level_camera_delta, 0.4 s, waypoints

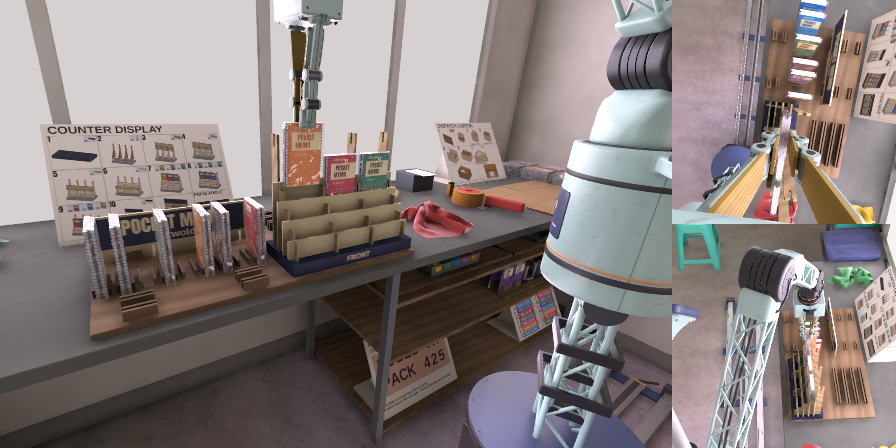R -61 35 720, -2 100 2, -54 -3 84, 15. Base. Camera 354, 1 34 94, 100 -4 0

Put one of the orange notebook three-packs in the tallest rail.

R498519504500500500497 B500500500
